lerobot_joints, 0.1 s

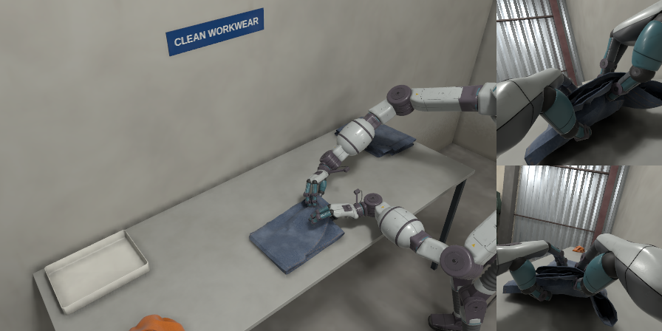R joints 85 33 -113 65 32 33 67, 813 -43 899, 10 68 -73, 60 54 59, 6, tips 22 37 154, 32 63 155, 6 65 155. L joints 43 18 -62 85 -45 -75 110, 786 33 856, 72 6 -69, -57 -50 -65, 76, tips 22 -9 153, 30 -106 154, 6 -106 155. Torso joints 550. Base. Camera 851 1436 2176, 14 -80 -58, -99 -14 -4
{"right_j1.pos": 84.9, "right_j2.pos": 33.2, "right_j3.pos": -112.6, "right_j4.pos": 65.3, "right_j5.pos": 32.4, "right_j6.pos": 33.0, "right_j7.pos": 67.1, "right_grip.pos": 5, "right_thumb_x.pos": 22.0, "right_thumb_y.pos": 37.5, "right_thumb_z.pos": 154.2, "right_index_x.pos": 32.0, "right_index_y.pos": 63.0, "right_index_z.pos": 155.0, "right_middle_x.pos": 5.8, "right_middle_y.pos": 64.7, "right_middle_z.pos": 155.4, "left_j1.pos": 43.0, "left_j2.pos": 17.6, "left_j3.pos": -62.2, "left_j4.pos": 85.3, "left_j5.pos": -45.2, "left_j6.pos": -75.5, "left_j7.pos": 109.7, "left_grip.pos": 64, "left_thumb_x.pos": 21.5, "left_thumb_y.pos": -9.5, "left_thumb_z.pos": 152.7, "left_index_x.pos": 30.1, "left_index_y.pos": -106.2, "left_index_z.pos": 154.3, "left_middle_x.pos": 5.7, "left_middle_y.pos": -106.2, "left_middle_z.pos": 154.6, "t1.pos": 550.5, "forward.pos": 0.0, "left.pos": 0.0, "turn_left.pos": 0.0}

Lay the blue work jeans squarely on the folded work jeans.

{"right_j1.pos": 85.0, "right_j2.pos": 33.3, "right_j3.pos": -112.7, "right_j4.pos": 65.5, "right_j5.pos": 32.4, "right_j6.pos": 33.0, "right_j7.pos": 67.2, "right_grip.pos": 0, "right_thumb_x.pos": 23.7, "right_thumb_y.pos": 67.3, "right_thumb_z.pos": 144.2, "right_index_x.pos": 28.8, "right_index_y.pos": 45.4, "right_index_z.pos": 147.2, "right_middle_x.pos": 6.6, "right_middle_y.pos": 54.6, "right_middle_z.pos": 150.3, "left_j1.pos": 42.9, "left_j2.pos": 17.7, "left_j3.pos": -62.1, "left_j4.pos": 85.5, "left_j5.pos": -45.2, "left_j6.pos": -75.5, "left_j7.pos": 109.7, "left_grip.pos": 62, "left_thumb_x.pos": 21.5, "left_thumb_y.pos": -12.4, "left_thumb_z.pos": 152.6, "left_index_x.pos": 30.1, "left_index_y.pos": -104.2, "left_index_z.pos": 154.3, "left_middle_x.pos": 5.8, "left_middle_y.pos": -105.9, "left_middle_z.pos": 154.7, "t1.pos": 550.6, "forward.pos": -0.1, "left.pos": -0.1, "turn_left.pos": 0.0}
